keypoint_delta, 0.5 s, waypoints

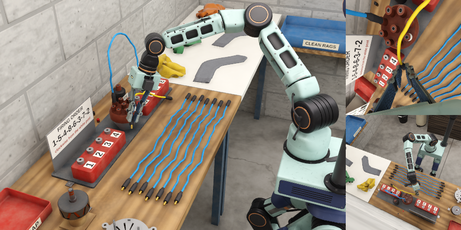R -161 797 1166, -32 93 -17, 85 36 38, 13. Base. Camera 924, -1 56 83, 100 2 0

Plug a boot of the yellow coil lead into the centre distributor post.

R530467519482495567449479573
